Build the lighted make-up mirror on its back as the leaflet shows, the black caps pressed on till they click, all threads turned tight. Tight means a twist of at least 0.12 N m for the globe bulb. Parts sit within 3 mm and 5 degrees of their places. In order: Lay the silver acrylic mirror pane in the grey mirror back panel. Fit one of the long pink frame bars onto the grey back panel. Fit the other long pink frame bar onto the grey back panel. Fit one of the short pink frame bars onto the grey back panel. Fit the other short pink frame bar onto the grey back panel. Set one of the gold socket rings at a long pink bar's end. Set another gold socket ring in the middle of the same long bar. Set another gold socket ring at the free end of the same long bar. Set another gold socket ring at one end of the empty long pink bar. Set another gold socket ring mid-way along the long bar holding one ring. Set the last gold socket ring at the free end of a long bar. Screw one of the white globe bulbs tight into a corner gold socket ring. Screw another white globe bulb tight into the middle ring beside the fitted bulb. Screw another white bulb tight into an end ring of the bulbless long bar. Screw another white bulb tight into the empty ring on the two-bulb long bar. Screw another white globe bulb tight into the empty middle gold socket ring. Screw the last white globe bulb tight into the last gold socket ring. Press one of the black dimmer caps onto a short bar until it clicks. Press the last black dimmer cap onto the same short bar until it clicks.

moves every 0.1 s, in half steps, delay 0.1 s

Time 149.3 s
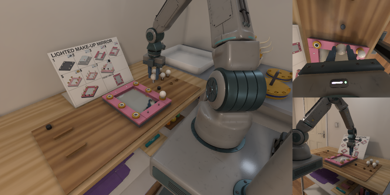C536 R511600442500600500592500461034e555478400

R475502481500436502500
R479506480500434500500
R482510484500434500500
R485518489500440500500
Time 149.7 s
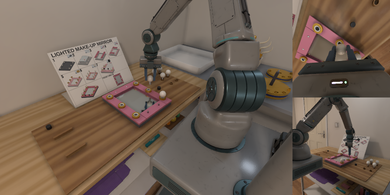C536 R507601439500600500600500507034e556480402

R488524492500450500500
R495522495500466500500
R497514497500482500500
R500506498500492502500
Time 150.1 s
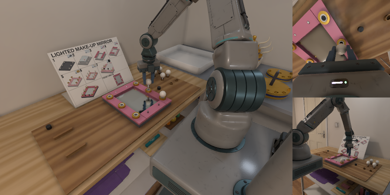C536 R505605438500600500595500532034e557482405

R500502500
hold
hold
hold
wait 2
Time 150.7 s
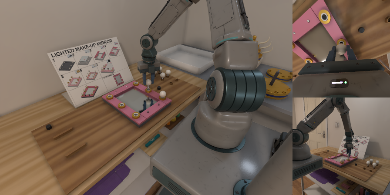C536 R505606438499600500594501534034e557483405

R500504500
R502508500
R502512500
R500514500
R500520500
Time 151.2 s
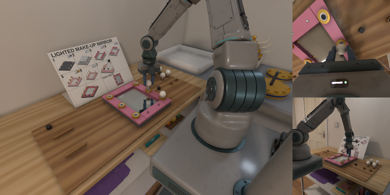C536 R505608438499600500594501534034e557484406

R500522500500500498500
R500516500
R500506500
hold
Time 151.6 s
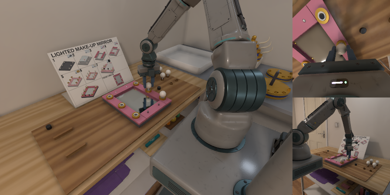C536 R505611438500600500594500534034e555486408

hold
R500504500500544500500
R500504500500588500500
R500504500500612500500
R500504502500614500500
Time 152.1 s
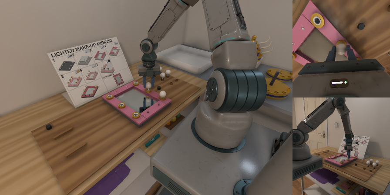C536 R505611437500600500600500506034e552484406

R500504502500614500500
R500504502500614500500
R500504502500616500500
R502504502500616500500
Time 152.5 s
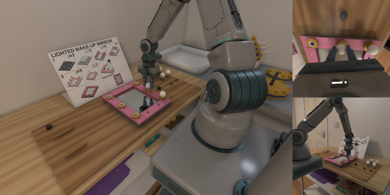C536 R505611438500600500568500427034e542481401

R502504500498616500500
R502504500498614500500
R502504500498614500500
R502504500500614498500
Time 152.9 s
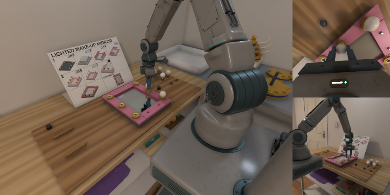C536 R505611438499600500496500400034e535479397

R502504500500616498500
R502502500498616500500
R502502500498616500500
R502502500498614500500
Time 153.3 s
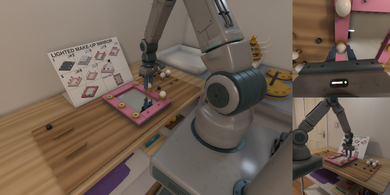C536 R505611438500600500432500426034e529479394

R502502500500614500500
R502502500500614500500
R500504500498612500500
R500504498498612500500
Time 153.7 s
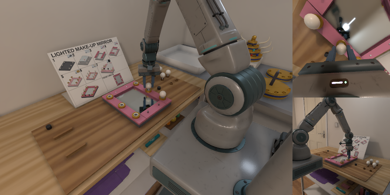C536 R505611438500600500400500507034e520480389

R500504498500612500500
R500504500500614500500
R500504500498614500500
R500504500498612500500
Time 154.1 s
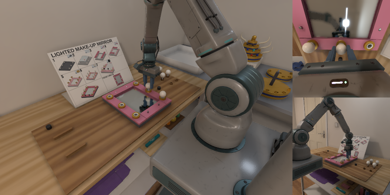C536 R506611438500600500428500569034e514481386

R500504500500612500500
R500504500500612500500
R500504500500614500500
R500504500500614500500
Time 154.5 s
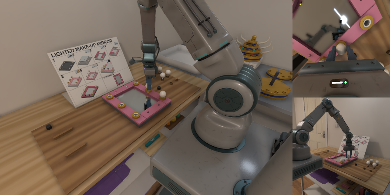C536 R506611438500600500508500600034e504485381

R498504500500612500500
R498504500500612500500
R498504500500612500500
R500504502498614500500
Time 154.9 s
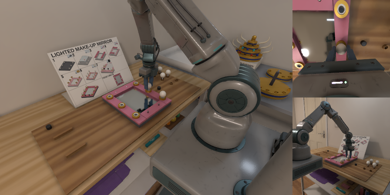C536 R505611437500600500577500564034e496489376

R500504502498614500500
R500504502500606500500
R500504502500568500500
R500504502500528500500
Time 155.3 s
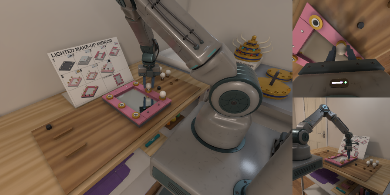C536 R505611437500600500600500494034e490494373

hold
hold
R500504502500494500518
R500504502500484500500
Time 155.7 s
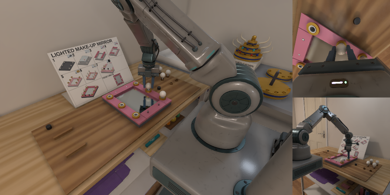C536 R505611437500600500599500488034e490494373

R500502500500448500500
R500500500502410500500
R500498500502388500500
R500500500500384500500
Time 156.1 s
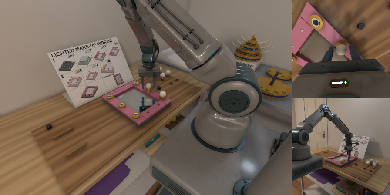C536 R505612438500600500595500531052e495491376

R500500498500384500500
R500500500500384500500
R500498500502384500500
R500498500502386500500
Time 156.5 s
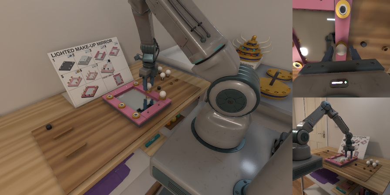C536 R505612438500600500542500591052e503486380

R502500500500386500500
R500500500500386500500
R500500500500384500500
R500498500500384500500
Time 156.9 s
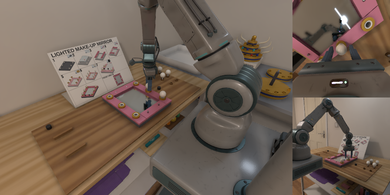C536 R505612438500600500464500593052e511482385

R500500500500384500500
R500500500502386500500
R500500500502386500500
R500500500500386500500
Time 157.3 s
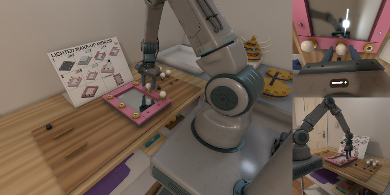C536 R505612438500600500412500547052e517481388

R500500500500386498500
R500500500500386500500
R500498500500384500500
R502498500500384500500
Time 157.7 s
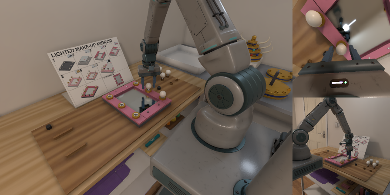C536 R505612437500600500409500459052e526479393

R500500500502386500500
R500500500502386500500
R500500500500386500500
R500500500500386500500
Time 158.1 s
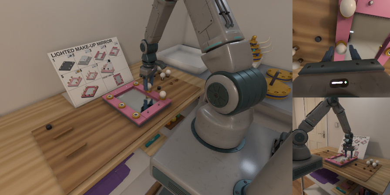C536 R505612438500600500467500406052e534480397

R500500500500386500500
R500500500500384500500
R502500500500384500500
R502502500502386500500
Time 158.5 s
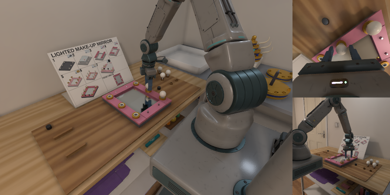C536 R505612438500600500545500411052e542481401

R500500498502386500500
R500500498500386500500
R500500500500386500500
R502502500500392500500
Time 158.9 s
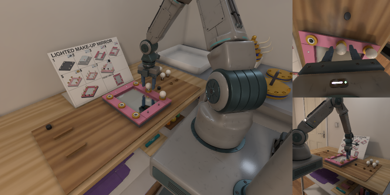C536 R505612438500600500596500471052e550484405

R500500500500430500500
R500500500500472500500
hold
hold
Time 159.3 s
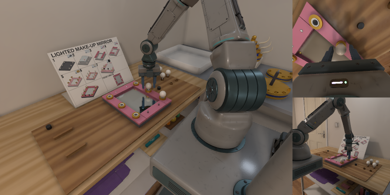C536 R505612438500600500599500512052e553485407

hold
R500500500500504500479
R500500500500514500500
R500500500500550500500
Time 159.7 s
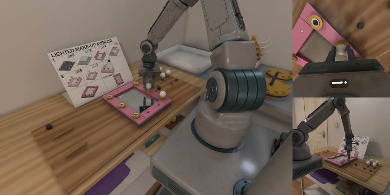C536 R505612438500600500600500508034e552485407

R500500500500590500500
R500500500500612500496
R500500500500616500500
R500500500500614500500
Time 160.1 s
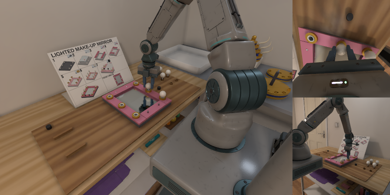C536 R505612438500600500582500442034e545482403

R500500500500614500500
R500500500500616500500
R500500500500616500500
R500500500498614500500
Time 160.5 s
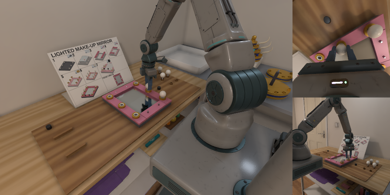C536 R505612438500600500514500401034e537480399

R500500500498614500500
R500500500500616500500
R500500500500616500500
R500500500498614500500
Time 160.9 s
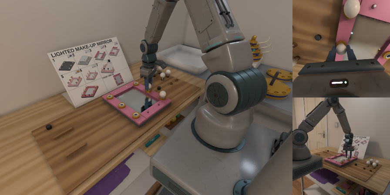C536 R505612438500600500438500421034e529480395

R500500500498614500500
R500500500500614500500
R500500500500616502500
R500500500500616502500
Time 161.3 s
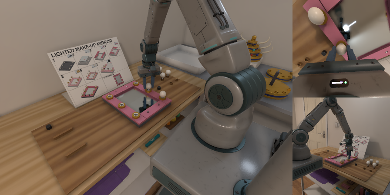C536 R505612438500600500400500490034e522480391

R500500500500614500500
R500500500498614500500
R500500500498616502500
R500500500500616502500
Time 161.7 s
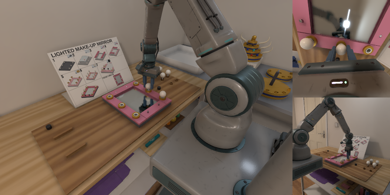C536 R505612438500600499424500565034e514481387

R500500500500614500500
R500502500500614500500
R500502500500614500500
R500502500500616500500
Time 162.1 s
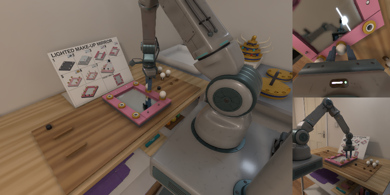C536 R505612438500600500495500600034e506484383

R500502500500616500500
R500502500500614500500
R500502500498614500500
R500502500498614500500
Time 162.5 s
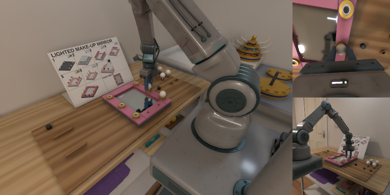C536 R505612438500600500569500573034e498488378

R500502500498616500500
R500502500498616500500
R500502500500608500500
R500502500500570500500
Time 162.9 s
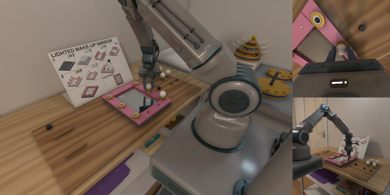C536 R505612438500600500600500502034e491494374

hold
hold
R500502500500500500500
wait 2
R500502500500496500519
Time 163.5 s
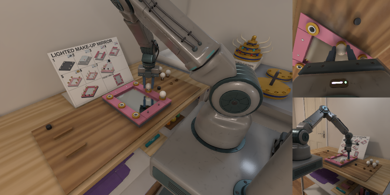C536 R505612438500600500599500489034e490495373

R500502500500486500500
R500500500500448500500
R502498500500410500500
R502498502500390500500
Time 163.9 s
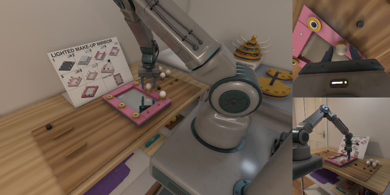C536 R505612437500600500597500522053e493492375

R500500500500386500500
R498500500500384500500
R500500500502384500500
R500498502502386500500
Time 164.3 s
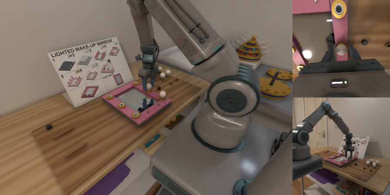C536 R505613438500600500551500586053e500487380

R500500500500386500500
R500500500500384500500
R500500500500384500500
R500498500500384500500
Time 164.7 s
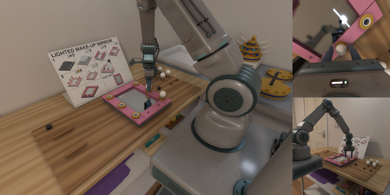C536 R505613438500600500473500596053e508483384

R500498500500386500500
R500500500500386500500
R502500498500386500500
R500500500502384500500
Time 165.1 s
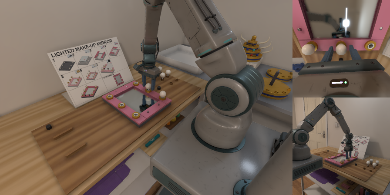C536 R505613438500600500412500547053e516481388

R500500500502384500500
R500500500500386500500
R500500500500386500500
R500500500500386500500
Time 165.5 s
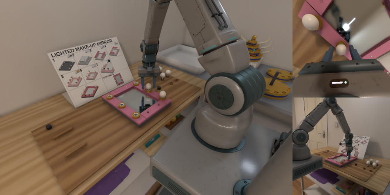C536 R505612438500600500402500479053e522480391

R500500500500386500500
R500498500500386500500
R502498500502384500500
R500500500502384500500
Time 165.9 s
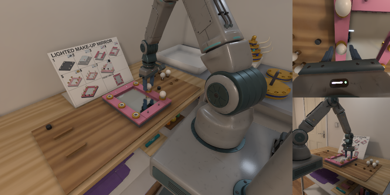C536 R505612438500600500457500410053e532480396

R500500500500386500500
R500500500500386498500
R502500500500386500500
R500500498500386500500
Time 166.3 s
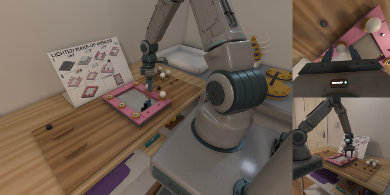C536 R505612438500600500536500407053e539481401

R500502500500386500500
R500500500502384500500
R500500500502384500500
R500500500500386500500
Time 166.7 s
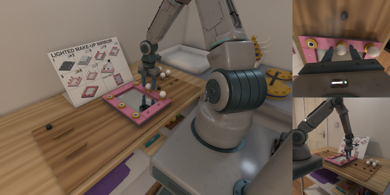C536 R505612438500600500592500462053e547483405

R500500500500394500500
R500500500500430500500
R502500498500470500500
hold
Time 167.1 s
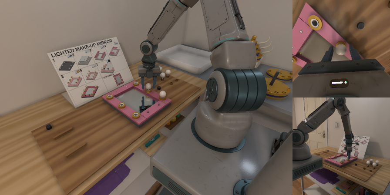C536 R506612438500600500599500512053e553485407

hold
hold
R498500500500506500476
R498500500500516500500
R500500500500552500500
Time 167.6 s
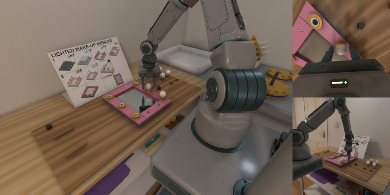C536 R505612438500600500599500511038e552485407

R500500500500590500500
R500500500500614500500
R500500500500618502494
R500500500500618500500
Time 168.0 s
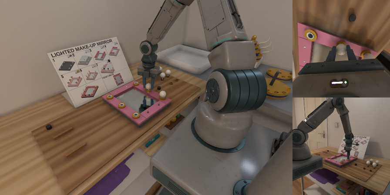C536 R505613438500600500586500450033e545482404

R500500500500618500500
R500500500500618500500
R502500500500618500500
R502500500500618500500
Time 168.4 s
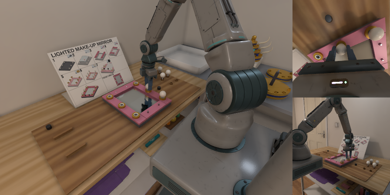C536 R505613438500600500521500402033e537481399

R502500500500618500500
R502500500500618500500
R502500500498618500500
R502498500498618500500
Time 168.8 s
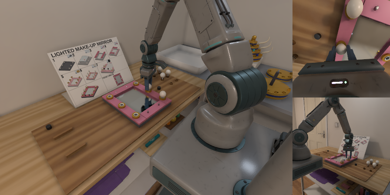C536 R505613438500600500451500413033e531480396

R500498500500618500500
R500498500498618500500
R500498500498616502500
R500498500500616502500
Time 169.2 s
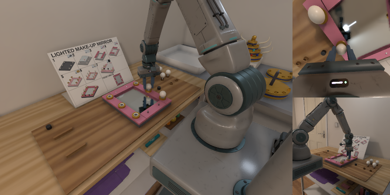C536 R505613438501600500401500488033e521481391

R500498500500618502500
R500498500500618502500
R500498500500618500500
R500498500500618500500
